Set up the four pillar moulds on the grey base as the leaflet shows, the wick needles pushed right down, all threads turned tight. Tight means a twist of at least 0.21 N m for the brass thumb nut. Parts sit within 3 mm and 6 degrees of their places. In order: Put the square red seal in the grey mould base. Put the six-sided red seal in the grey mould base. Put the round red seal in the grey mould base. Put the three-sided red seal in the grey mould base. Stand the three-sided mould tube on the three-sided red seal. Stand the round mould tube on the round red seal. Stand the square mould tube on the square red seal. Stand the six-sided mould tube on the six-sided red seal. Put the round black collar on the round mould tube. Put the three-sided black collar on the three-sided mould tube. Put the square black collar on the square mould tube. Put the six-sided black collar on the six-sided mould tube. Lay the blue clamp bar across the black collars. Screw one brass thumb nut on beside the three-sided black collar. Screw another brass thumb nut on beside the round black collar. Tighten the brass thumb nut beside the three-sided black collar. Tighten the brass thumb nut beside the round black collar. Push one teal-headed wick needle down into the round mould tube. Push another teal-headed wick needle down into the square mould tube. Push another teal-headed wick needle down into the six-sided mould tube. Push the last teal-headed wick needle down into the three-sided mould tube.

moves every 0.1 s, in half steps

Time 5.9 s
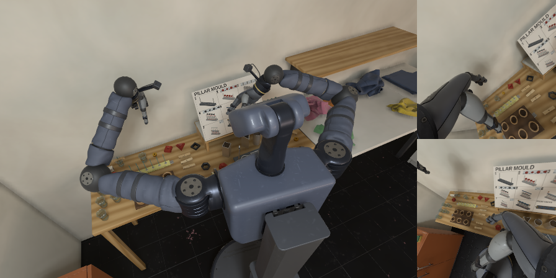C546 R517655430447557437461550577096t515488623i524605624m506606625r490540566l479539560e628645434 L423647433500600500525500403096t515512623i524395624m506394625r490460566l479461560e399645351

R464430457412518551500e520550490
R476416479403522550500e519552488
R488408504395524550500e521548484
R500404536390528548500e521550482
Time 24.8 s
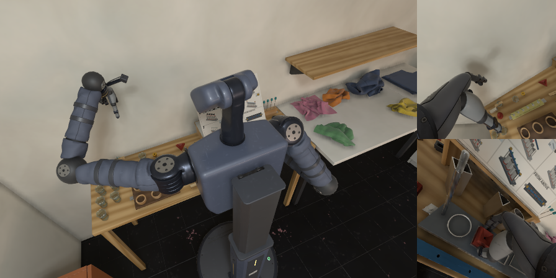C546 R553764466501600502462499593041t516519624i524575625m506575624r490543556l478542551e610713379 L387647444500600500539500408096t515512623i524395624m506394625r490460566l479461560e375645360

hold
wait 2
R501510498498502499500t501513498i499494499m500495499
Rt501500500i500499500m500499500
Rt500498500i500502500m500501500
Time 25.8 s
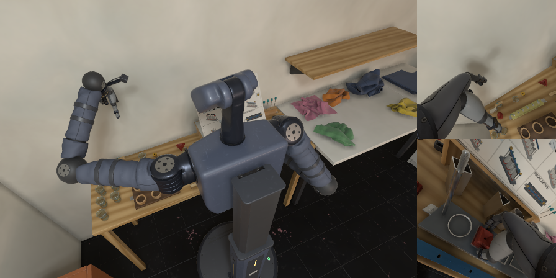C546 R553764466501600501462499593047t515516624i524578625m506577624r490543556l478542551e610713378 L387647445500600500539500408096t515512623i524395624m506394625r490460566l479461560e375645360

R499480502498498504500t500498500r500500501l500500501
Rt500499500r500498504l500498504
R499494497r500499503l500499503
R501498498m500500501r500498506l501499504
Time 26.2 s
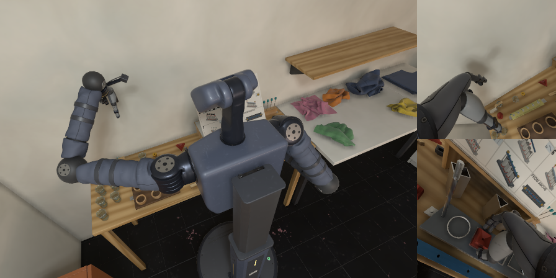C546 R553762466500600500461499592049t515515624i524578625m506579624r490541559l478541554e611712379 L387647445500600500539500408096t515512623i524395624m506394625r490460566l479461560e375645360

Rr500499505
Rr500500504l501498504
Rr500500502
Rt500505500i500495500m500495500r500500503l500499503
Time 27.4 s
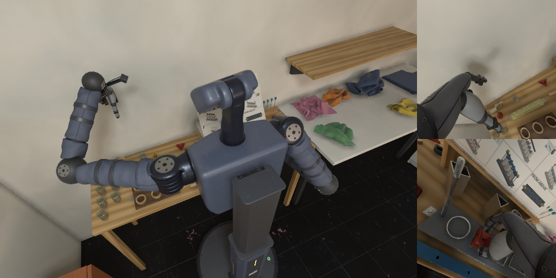C546 R553763467499600502462498593035t515521624i524571625m506571624r490540564l479539558e610713379 L387647444500600500539500408096t515512623i524395624m506394625r490460566l479461560e375645360

Rt501510499r500500497l501500497
R504524497t501511499i500497500r500500497l501501498
R504510497l500500498
R502502496t501510499r500500497l500500498
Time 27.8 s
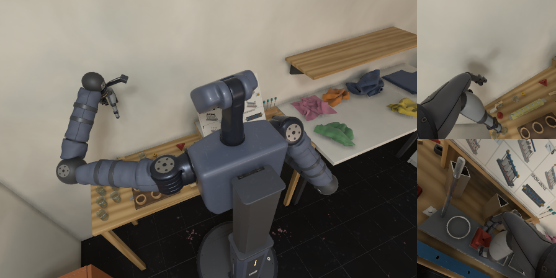C546 R553762466500600501462499593035t515522624i524571625m506571624r490540561l479540555e610713379 L387647444500600500539500408096t515512623i524395624m506394625r490460566l479461560e375645360

R501500498t501508499l500500498
R501500498t500505499i500498499r500501498l500501498
Rt500504500i500499500m500497500l500501499
Rt500502500r500502500l500501501
Ri499500500m500498500r500501502l500500502
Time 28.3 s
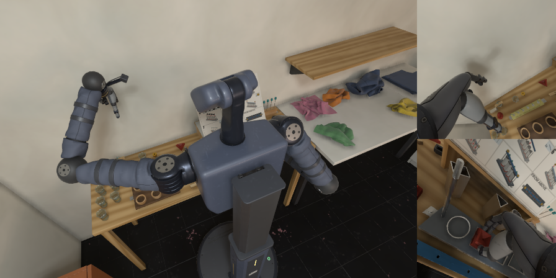C546 R553762466500600501462499593035t515522625i524571625m506572625r490541558l478541553e610713379 L387647445500600500539500408096t515512623i524395624m506394625r490460566l479461560e375645360

Rt500501500r500500503l501499503
R501486498i500500499m500499500r500499501l500499501 L497518505500498500500t500492501i500512501m500508500
R501460498t500501500i501500500m500499500r500500498l500500498 L494548515500494500500t500488501i500515501m500512500
R497440505t500498500i501501500m500502500r500500498l500500498 L489580526500490500500t500488501i500513500m500512500
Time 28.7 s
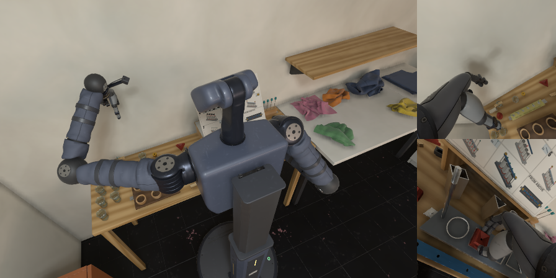C546 R553758466500600501462499593034t515522625i524571625m506571625r490541560l478540554e611712379 L386652446500600500541500409087t515505624i524405626m506401625r490460566l479461560e375647360

R493436517t500491500i500509501m500509500r500500502l500500501 L485604533500486500500t500488500i500510500m500512500
R487438529t500487500i500513500m500513500r500500502l501499503 L484620539500484500500t500494500i500505500m500510500
R483440536r500500502l501498503 L483626541500484500500t500494500i500504500m500505500
R478444538r500500502l501499503 L479626536500484500500t500498500i500501500m501500500
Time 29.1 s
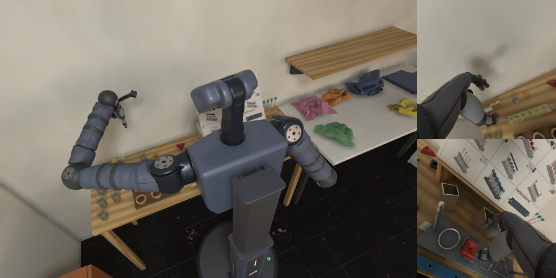C546 R551744471500600501462499593057t515511625i524583625m506582625r490541561l479539556e612713389 L383676454500600499551499414066t515495624i524414625m506413625r490460566l479461560e375655359

R470446536l500500502 L470624527502482501500t500492500i500504500m500502500r500500499l500500499e503532499
R459452530r500500502l500500502 L454620510502478501500t500497500i500501500r500499500e503528490
R448458522500502500500r500500502 L437612491502476501500t500494500i500503500m500504500r500500499e502524479
R437468512500504500500l500500502 L424604473500474500500t500501500i500499500m500501500r500500501
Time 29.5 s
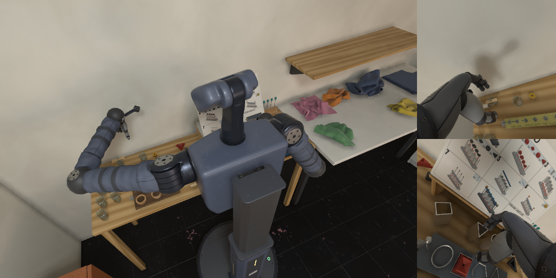C546 R542734478500600500463500593061t515509625i524585625m506584625r490541563l479538558e606718405 L373702457500600500563500423059t515490624i524416625m506415625r490460566l479461559e376661358

R430480499500504500500r500500502 L416594462500470500500l500500501
R430490490500504500500 L412590456502464501500
R431496481500504500500 L412586456502458501500
R434502472500506500500r500499501 L417590456500456500500t500501500
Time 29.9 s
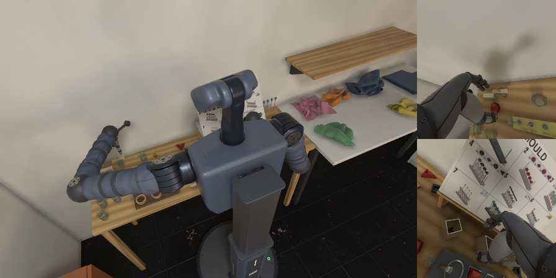C546 R527731476500600500466500594061t515509625i524585625m506584625r490541565l478539560e592724413 L355723448501600500581500442060t515490624i524416625m506415625r490460567l478461560e377665353

R437506465 L421596461500456500500r500500499
R443510458500504500500 L434604467499460502500
R447514454500504500500 L452614475499470502500e511538526
R453516448500504500500 L472610485501482503500
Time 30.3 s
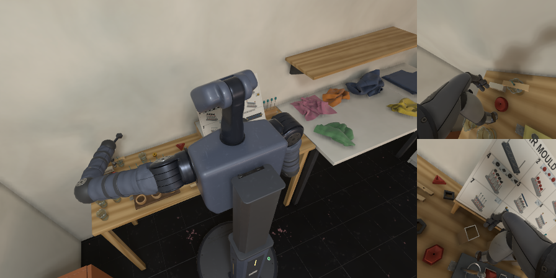C546 R514733468500600501469500595061t515509625i524585625m506584625r490540566l479539560e582728411 L340746440501600500594499467060t515491624i524416625m506415625r490460566l478461560e379673356

R457518444500504500500 L488590493501492503500
R463520442499504502500 L499560497
R466524441 L502526501500500500500
R473532445500502500500 L502506501
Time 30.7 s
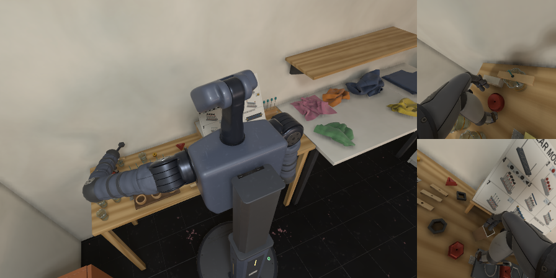C546 R506738455500600500472500596061t515509625i524585625m506584625r490540566l479539560e576730403 L338759440500600500596500471060t515491624i524416625m506415625r490460566l478461560e381679360

R480544453
R486556467500502500500
R492566485e524494481
R499568497
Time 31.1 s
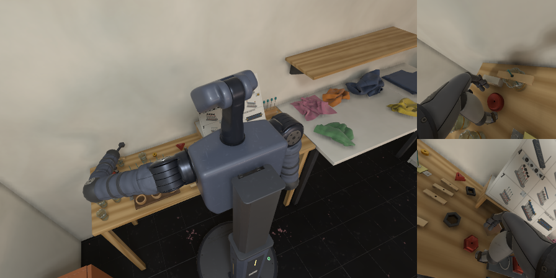C546 R502749448500600501473499596061t515509625i524585625m506584625r490540566l479539560e579729395 L339760440500600500596500471060t515491624i524416625m506415625r490460566l478461560e381679360

R502564501
R502548501
R500524500
hold
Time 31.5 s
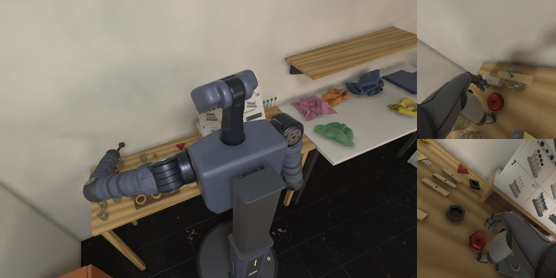C546 R502759448500600501473500596061t515509625i524585625m506584625r490540566l479539560e582729394 L339759440500600500596500471060t515491624i524416625m506415625r490460566l478461560e381679360

R500500500
hold
hold
R500518500 L498518499
R500536500 L498536499
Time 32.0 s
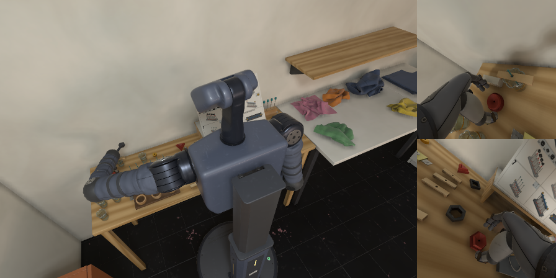C546 R502761448500600501473499596061t515509625i524585625m506584625r490540566l479539560e583729394 L338761440500600500596500471060t515491624i524416625m506415625r490460566l478461560e381679361

R500538500 L500540500
R501528503 L500530500
R502518501 L500516500
R500508500 L500506500
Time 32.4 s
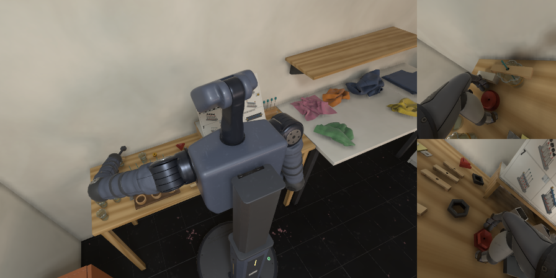C546 R502767448500600500473500596061t515509625i524585625m506584625r490540566l479539560e583728393 L338767440500600500596500471060t515491624i524416625m506415625r490460566l478461560e383683363

L500502500
R500500500
hold
hold
Rt500508500i499491500m500491500 L502500501t500492500i500508500m500508500
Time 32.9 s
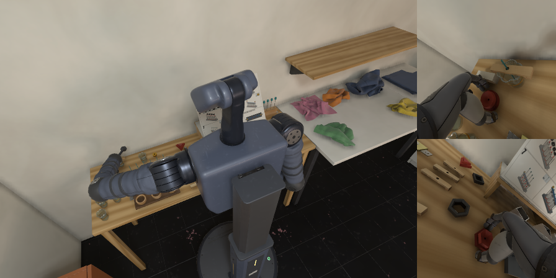C546 R502768448500600501473499596061t515509625i524585625m506584625r490540566l479539560e583728393 L338768440500600500596500471060t515491624i524416625m506415625r490460566l478461560e383683363

R500500500498502499500t500511500i499488500m500489500 Lt500497500i500502500m500502500
Rt500506500i500493500m500497500 Lt501487499i499506500m500506499r500499498l501500498
R500500500500500500500t501507499i500497500m500497499r500500499l500501499 Lt500496500i500505500m500505500r500499500l501500500
Rt501519497i499493499m500492498r500500497l501501498 Lt500496500i500505500m500505500r500500501
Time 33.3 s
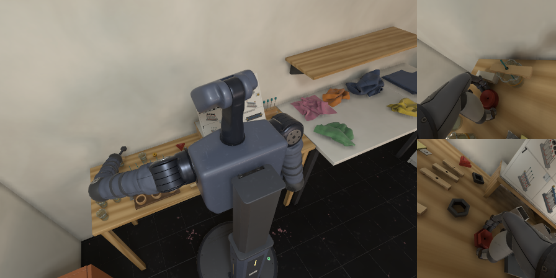C546 R502768448500600500474500597046t515516625i524576625m506577625r490540566l478539559e583728393 L338768440500600500596500471045t516482624i523422625m506422625r490459565l479461559e383683363

Rt502529492i499486497m500486495l501500497 Lt499502500i501500500m500501500
Rt502529492i499485497m500486496r500500497l501500497 Lt501488498i499504499m500503499r500500499l500500499
R500494500t502530492i499483497m499484496r500500497 L500494500t502476494i499510498m500509497r500500497l500500497
R502460501t502528493l500500498 L501460498t503468491i498515497m500513496
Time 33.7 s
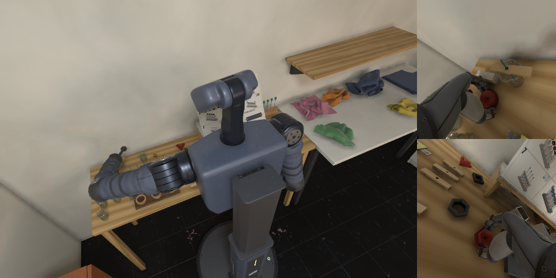C546 R502767448500600500474500597042t515519624i524576625m507576625r491540562l479539556e583728393 L338768440500600500596500471042t515480624i524423625m506423625r490460565l479461559e383683363

R501422503500498500500t502526493i498485497m499485496r500500497l500500498e493502517 L504420500t502472492r500500497l501500497
R503398511500494500500t502523495i498488498m500488497l500500498e487504534 L518398500500508500500t502473493i498516497m500515496r500500497
R508390520500488500500t502519496i499490498m500490497r500500497l500501498e481506544 L538396502500516500500t502475494m500514497l501499498
R511400535500482500500t502517497i499491499m500491498l500501498e484504557 L556412500500524500500t502477495i499514498m500512497r500500497l500500498
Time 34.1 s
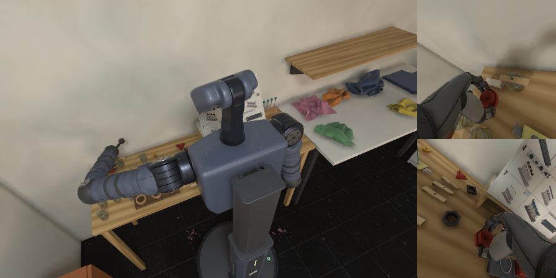C546 R503747450500600500469500595043t515518624i523575625m506575625r491540559l479540554e580729399 L342748440500600500594500465041t515480624i524424625m506424625r490460561l479460556e379674355

R512420542500480500500t501515497i499492499m500492498r499501498l500501498e489498564 L566436503500528500500t502479495i499511498m500510497l500500498
R507456529498486499500t501514497m500493498 L545468501498520499500t501482496i499509499m500508498r500499497l500500498
R503486511l500501499 L515490501t501485497i499507499m500507498r500499497l500499498
R500500500500500500500t501516497i500491498m499492498r500501499l500501499 Lt501486498m500506499l500499498
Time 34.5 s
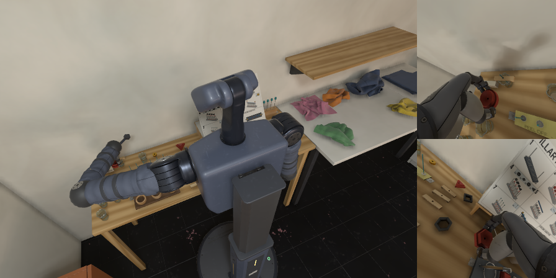C546 R505737456500600500460500592043t515517624i523575626m507575625r490541557l478541552e579729408 L352739440499600500588500453042t515481624i524424625m506424625r490459558l479460553e378669350

Rt501520496i499490498m499491497 L500502500501500498500t501487498r500499498
Rt502522496i499489498m500490497r500502499 Lt501486498l500499499
Rt502523495m500489497 Lr499499499l500499499
R502500501i499488498 L500498500r499498499
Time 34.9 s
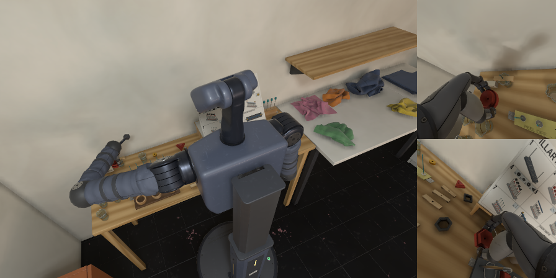C546 R504737456500600500460500592043t515517624i523575625m506575625r490542556l478542551e579729408 L352740440500600500588500453042t515481624i524424625m506424625r490458556l478459551e378669350

Le506520494
Le510534494
Le511536492
Rt501522496i499489498m500490498 Le513536493
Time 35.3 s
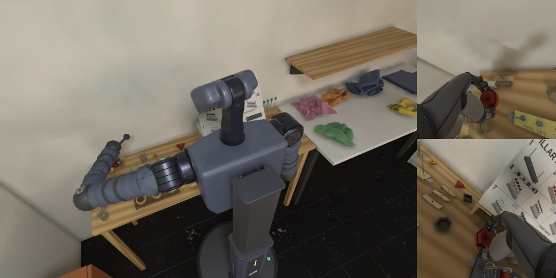C546 R505737456500600500460500592043t515517624i523575625m506575625r490542556l478542551e579729408 L351740440500600500588500453042t515481625i524424625m506424625r490457556l478458551e379674349

Le514538494
Le517542498
R500500500t502520496i499490498m499490497 Le517542498
Rt502519496m499491497 L500500500e521544500
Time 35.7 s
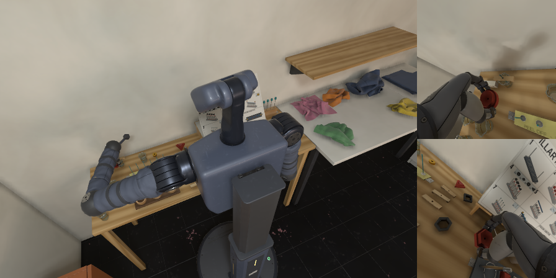C546 R505737456500600500460500592043t515517624i524575625m507575625r490542556l478542551e579729408 L351740440500600500588500453042t515481625i524424625m506424625r490457556l478458551e383683348

Rt502518497i499491499 Le524546501
Rt501518497m500492498 Le528548503
Le530550507
Le526542507
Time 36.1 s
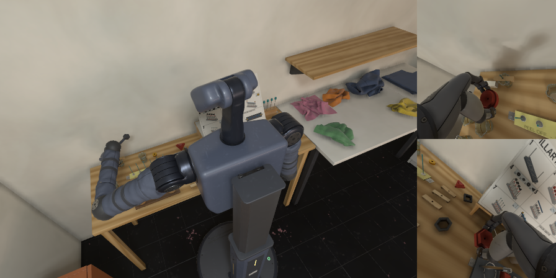C546 R504737456500600500460500592043t515517624i523575626m506575625r490542556l478542551e579729408 L351740440501600500588500453042t515481625i524424625m506424625r490457556l478458551e389693349

Rt501517497
hold
Ri500492498
Rt501516497m500493498
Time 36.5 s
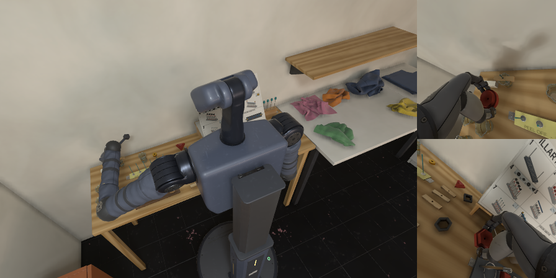C546 R504737456500600500460500592043t515517624i524575626m506575625r490542556l478542551e579729408 L351740440500600500588500453042t515481625i524424625m506424625r490457556l478458551e390696349

hold
R504484518500492500500t501517497m500492498 L520490501500508500500
R513458552500476500500t501519497i499490499m499491498 L554476501500524500500
R529438574500462500500t501520496i499490498 L582464503500536500500
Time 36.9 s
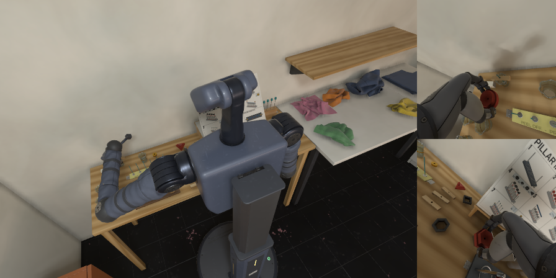C546 R505733461500600500453500588043t515517624i524575625m507575625r490542556l478542551e580728414 L357737440500600500584500446042t515481625i524424625m506424625r490457556l478458551e390695347

R549430574500452500500 L602456504500544500500
R558436567500448500500 L611456504500548500500
R550450565499452502500 L612460502500550500500
R530468550499466502500 L612466502500550500500t502486497i499507499
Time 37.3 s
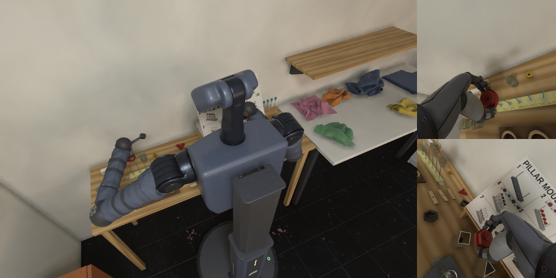C546 R516719477500600500425500566043t515517624i524575625m506575625r490542556l478542551e590719431 L380728441499600500560501420042t515481625i524424625m506424625r490457556l478458551e388691341

R510486523 L611470504499550497500
R501498503500496500500 L611474504499550497500
R499500497 L612474502501550498500
L614476503500550500500t501484497i499508499m499508498
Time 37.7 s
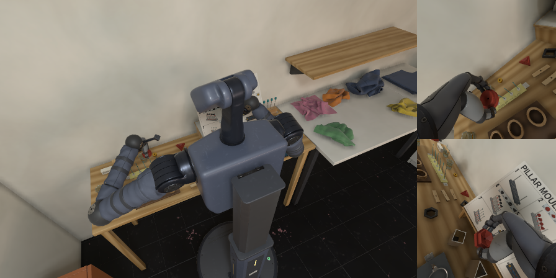C546 R518718480500600500420500560043t515517624i524575625m506575625r490542556l478542551e592717433 L404722442500600500527500404042t516481624i524424625m506424625r490457556l478458551e387690343

L613478505500548500500
L605482506499546497500
L588486504499540497500
L560490502501528498500
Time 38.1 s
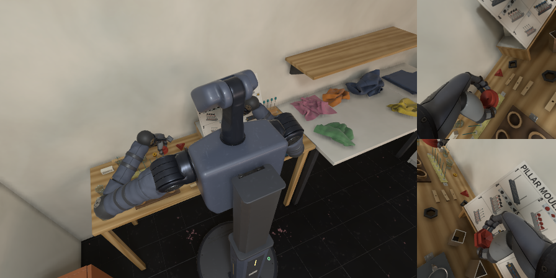C546 R518718480500600500420500560043t515517624i524575625m506575625r490542556l478542551e592717433 L426718443500600500493500400042t516481624i524424625m505424625r490457556l478458551e389694351

L530494500
L509498500500504500500
hold
L500500500
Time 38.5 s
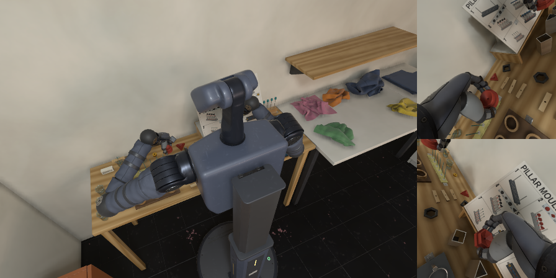C546 R518718480500600500420500560043t515517624i524575625m506575625r490542556l478542551e592717433 L430718443500600500487500401042t516481624i524424625m505424625r490457556l478458551e389695353

hold
hold
B500500497
B500500488
B500500475
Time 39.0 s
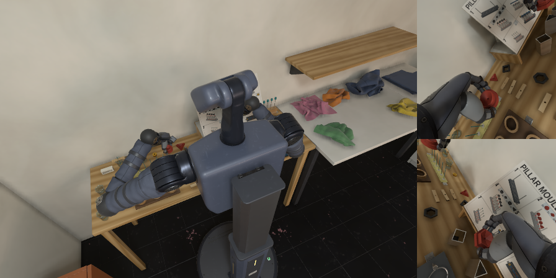C546 R519718479500600500421500561043t515517624i524575625m506575625r490542556l478542551e593717432 L431718444500600500486500401042t516481624i524424625m505424625r490457556l478458551e389695354

R504500502 B500500461
L504498502 B500500450
R504500500 B500500440
L504500501 B500500433
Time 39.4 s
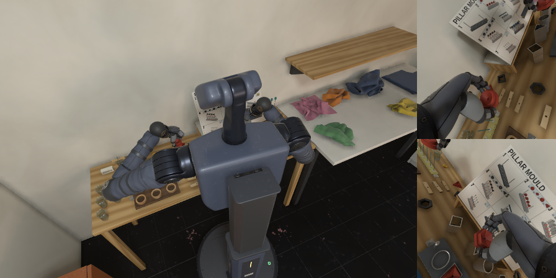C546 R536718478500600500431500572043t515517624i524575625m506575625r490542556l478542551e603717420 L444718455500600500472500404042t516481624i524424625m505424625r490457556l478458551e390695373

L502500501 B500500428
B500500425
Lt500484497m501507498 B500500424
B500500426
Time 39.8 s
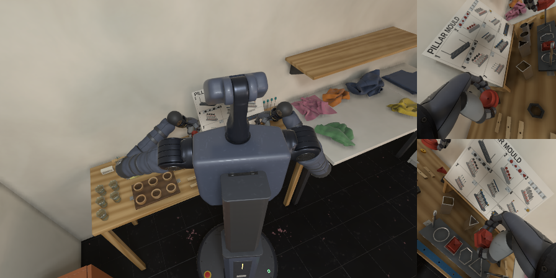C546 R562718470500600500448500586043t515517624i524575625m506575625r490542556l478542551e614717400 L467718469500600500451500413042t516481624i524424625m506424625r490457556l478458551e396695401

Rt503520496i498490498m500491497 B500500431
B500500438
B500500446
B500500456
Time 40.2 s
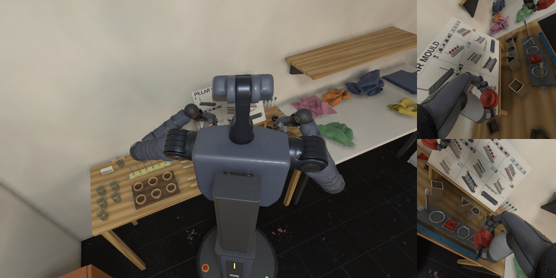C546 R583718460500600500466500594043t516517624i523575625m506575625r490542556l478542551e620717380 L489718477500600500435500424042t515481624i524424625m506424625r490457556l478458551e406695423

Rt501522496i499489498m500491498 B500500468
L498500500 B500500481
L496500501
R496500501t500521496m500490497
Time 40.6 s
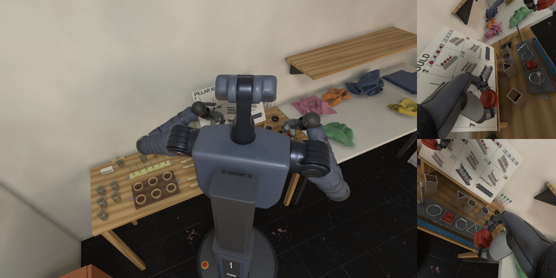C546 R589718455500600500472500596043t516517625i523575625m506575625r490542556l478542551e621717373 L497718478500600500430500428042t515481624i524424625m506423625r490457556l478458551e410695430

Rt500520496
hold
hold
Rt501519496i499490498m500491497 L521498491500518500500
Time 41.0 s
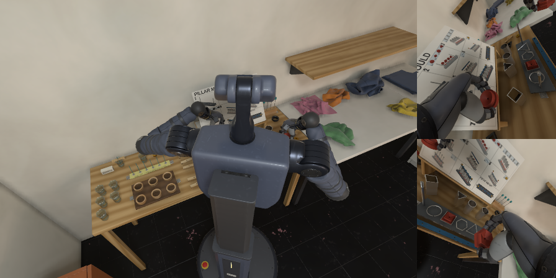C546 R589718455500600500472500596043t515517624i523575625m506575625r490542556l478542551e621717374 L497718478500600500431500428042t515481624i524424625m506423625r490457556l478458551e410695430

L540498482500536500500
L549500476500546500500
Rt501520496m500491498 L553502476500550500500
Rt501521496 L557502475500550500500
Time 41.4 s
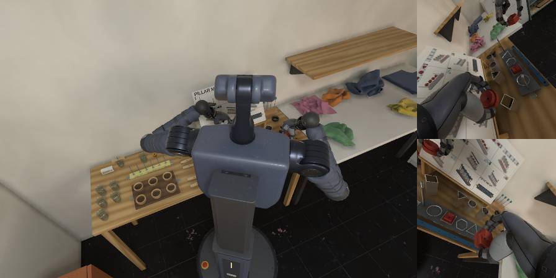C546 R589718455500600500472500596043t515517624i523575625m507575625r490542556l478542551e621717374 L506718474500600500412500453042t515481624i524424625m506423625r490457556l478458551e415696435

L557504473500550500500
L555510473500550498500
L555514473500550498500
L555518475500550500500
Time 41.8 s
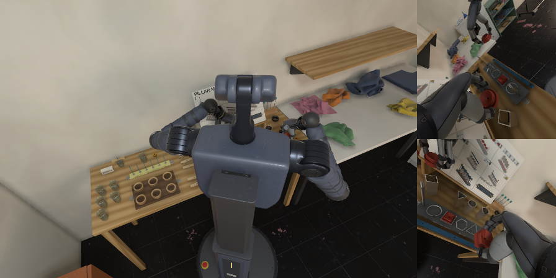C546 R589718455500600500472500596043t515517624i523575625m507575625r490542556l478542551e621717374 L519720468500600500401500489042t515481624i524424625m506423625r490457556l478458551e425699442

L555524475500550500500
L555538473500550500500
L553552474500550500500
L545578479500544500500
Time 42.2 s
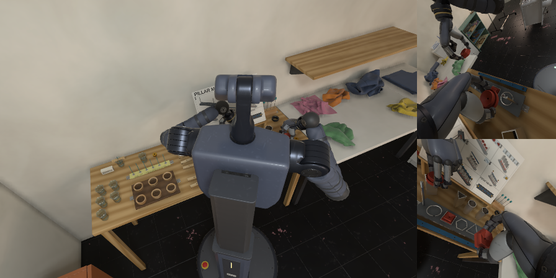C546 R589718455500600500472500596043t515517624i523575625m507575625r490542556l478542551e621717374 L531728462499600500404500527042t515481624i524424625m506423625r490457556l478458551e437702447

L538600484500536498500
L526614488500524498500
L513612492502514500500
L503594495
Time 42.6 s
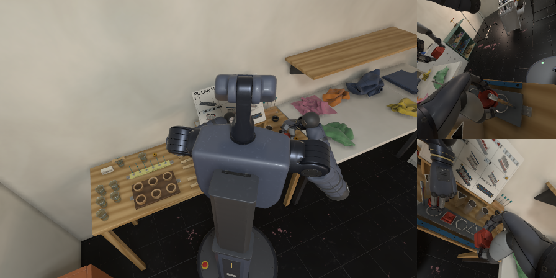C546 R589718455500600500472500596043t515517624i523575625m507575625r490542556l478542551e621717374 L537752460500600500411500546042t515481624i524424625m506423625r490457556l478458551e445709443

L502568498
L500538500t502484497m499508498
L500514500
L500502500
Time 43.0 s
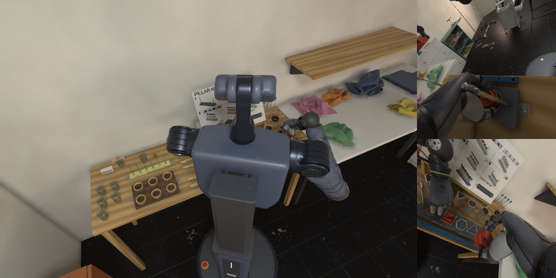C546 R589718455500600500472500596043t515517624i523575625m507575625r490542556l478542551e621717374 L537761460500600500411500546042t516481624i524424626m506424625r490457556l478458551e446711441

hold
hold
L498508500498500498500
L496516501
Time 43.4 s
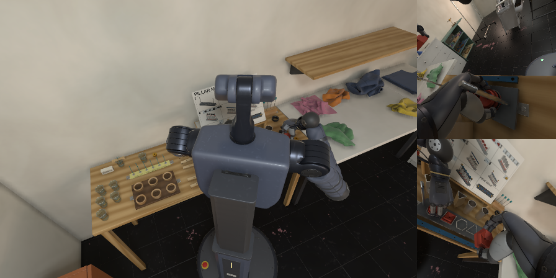C546 R589718455500600500472500596043t515517624i523575625m507575625r490542556l478542551e621717374 L537763460500600500411501546042t516481624i524424626m505424625r490457556l478458551e446711440

L498518498
L500516498
hold
hold
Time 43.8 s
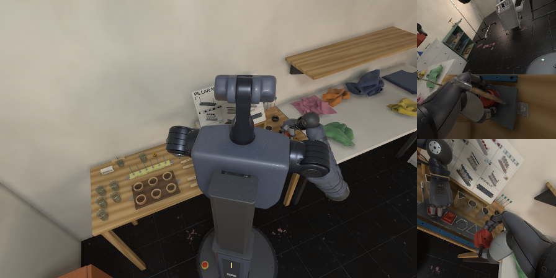C546 R589718455500600500472500596043t515517624i523575625m507575625r490542556l478542551e621717374 L537764459501600500411501546042t516481624i524424625m505425624r490457556l478458551e446712440

Lt500482497
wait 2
Lt500491499i500504500m500503500
L498510500500502502500t501500500i500501500m500501500
Lt500501500i500498500m500498500
L498510500498500502500t500502500i500497500m500497500
